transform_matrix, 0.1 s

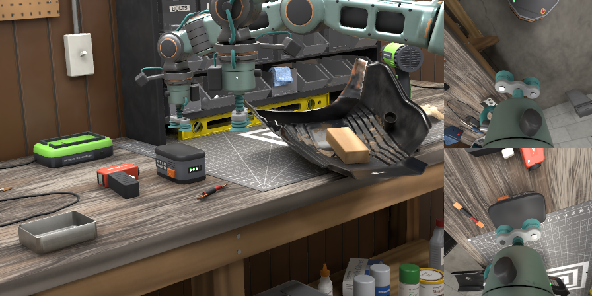R 693 -522 116, 1 0 -100, 65 -76 1, 40. L 506 -27 223, 0 0 -100, 0 100 0, 40. Camera 402 1081 462, 12 -96 -24, -99 -11 -4
right matrix: 0.764 0.646 0.010 0.693 0.646 -0.764 -0.004 -0.522 0.005 0.010 -1.000 0.116; gripper: 0.040
left matrix: -1.000 0.000 0.000 0.506 0.000 1.000 0.000 -0.027 0.000 0.000 -1.000 0.223; gripper: 0.040

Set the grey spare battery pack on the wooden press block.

right matrix: 0.764 0.646 0.011 0.694 0.646 -0.764 -0.004 -0.521 0.005 0.010 -1.000 0.105
left matrix: -1.000 -0.001 0.000 0.506 -0.001 1.000 0.000 -0.027 0.000 0.000 -1.000 0.223
